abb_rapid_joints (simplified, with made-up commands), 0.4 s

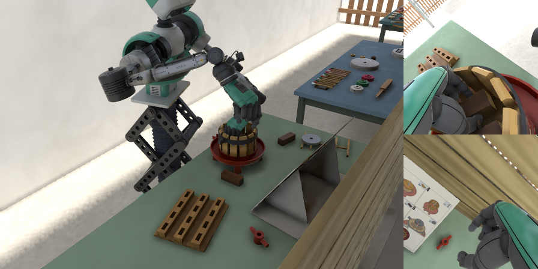R joints 121 85 -101 103 73 -76 38, 485 -458 1161, 0 0 -100, 94 -34 0, 23, tips 15 20 124, 15 73 125, 6 43 74, -10 40 66, -22 39 60. L joints 51 9 -68 77 88 -76 -64, 347 -119 869, -13 -4 -99, 50 86 -10, 17, tips 15 -25 124, 15 -68 125, 6 -45 63, -10 -43 55, -22 -42 51. Torso joints 323. Base. Camera 680 -1398 1695, -29 80 -52, 95 32 -3
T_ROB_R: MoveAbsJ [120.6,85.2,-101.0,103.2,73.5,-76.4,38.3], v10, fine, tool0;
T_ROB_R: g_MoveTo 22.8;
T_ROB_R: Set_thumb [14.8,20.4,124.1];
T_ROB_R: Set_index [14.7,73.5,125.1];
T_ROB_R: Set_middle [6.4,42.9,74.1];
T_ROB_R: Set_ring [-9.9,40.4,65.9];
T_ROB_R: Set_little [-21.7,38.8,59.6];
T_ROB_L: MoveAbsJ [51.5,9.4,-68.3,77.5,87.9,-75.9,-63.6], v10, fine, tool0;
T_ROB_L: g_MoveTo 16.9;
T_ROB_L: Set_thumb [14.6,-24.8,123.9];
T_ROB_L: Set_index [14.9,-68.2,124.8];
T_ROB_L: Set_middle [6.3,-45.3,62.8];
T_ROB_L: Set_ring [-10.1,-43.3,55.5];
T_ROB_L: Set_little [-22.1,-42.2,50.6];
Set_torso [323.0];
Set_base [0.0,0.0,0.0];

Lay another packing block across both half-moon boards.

T_ROB_R: MoveAbsJ [120.5,85.2,-101.0,103.0,73.5,-76.3,38.1], v10, fine, tool0;
T_ROB_R: g_MoveTo 22.7;
T_ROB_R: Set_thumb [15.2,20.3,124.2];
T_ROB_R: Set_index [14.7,73.2,125.1];
T_ROB_R: Set_middle [6.3,43.1,74.4];
T_ROB_R: Set_ring [-9.9,40.3,65.1];
T_ROB_R: Set_little [-21.5,38.8,59.6];
T_ROB_L: MoveAbsJ [51.7,8.8,-68.5,76.6,88.0,-76.3,-63.7], v10, fine, tool0;
T_ROB_L: g_MoveTo 18.8;
T_ROB_L: Set_thumb [14.6,-23.8,124.0];
T_ROB_L: Set_index [15.2,-70.1,125.0];
T_ROB_L: Set_middle [6.3,-45.3,62.7];
T_ROB_L: Set_ring [-10.4,-42.7,55.6];
T_ROB_L: Set_little [-21.7,-42.2,50.5];
Set_base [0.1,0.1,0.0];
